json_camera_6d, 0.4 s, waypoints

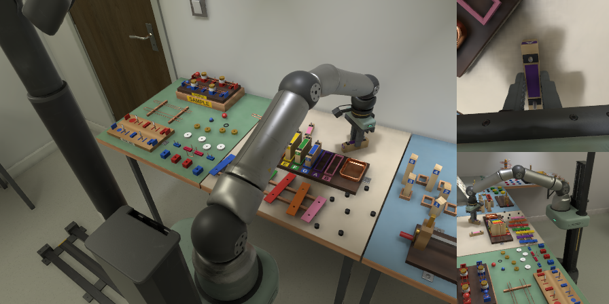R 461 -40 1151, 11 75 65, -24 -61 75, 19. Base. Camera 810, -12 -75 -65
{"arm": {"position": [0.461, -0.040, 1.151], "rotation": [-0.963, 0.244, -0.112, -0.242, -0.613, 0.752], "gripper": 0.019}, "base": [0.000, 0.000, 0.000]}

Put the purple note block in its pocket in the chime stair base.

{"arm": {"position": [0.431, -0.055, 1.117], "rotation": [-0.914, 0.338, -0.227, -0.390, -0.567, 0.725], "gripper": 0.011}, "base": [0.000, 0.000, 0.000]}
